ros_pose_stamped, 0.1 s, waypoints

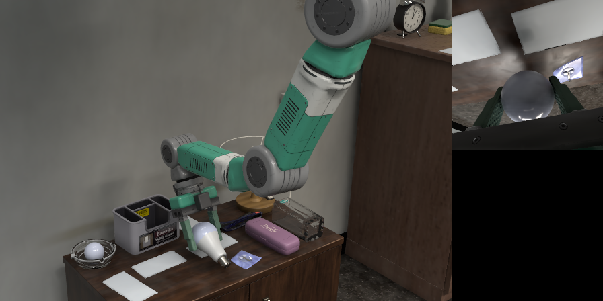R 372 26 478, -45 -1 -89, 5 -100 -2, 67. Base. Camera -744 820 1269, 74 -56 -38, -60 -80 1
pose: {position: {x: 0.3724, y: 0.0260, z: 0.4777}, orientation: {x: -0.973, y: -0.028, z: 0.230, w: 0.002}}
gripper: {position: 0.0667}
base: {forward: 0.0000, left: 0.0000, turn_left: 0.000}

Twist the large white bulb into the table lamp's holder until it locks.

pose: {position: {x: 0.3894, y: 0.0259, z: 0.5094}, orientation: {x: -0.984, y: -0.078, z: 0.159, w: 0.005}}
gripper: {position: 0.0567}
base: {forward: 0.0000, left: 0.0004, turn_left: 0.000}
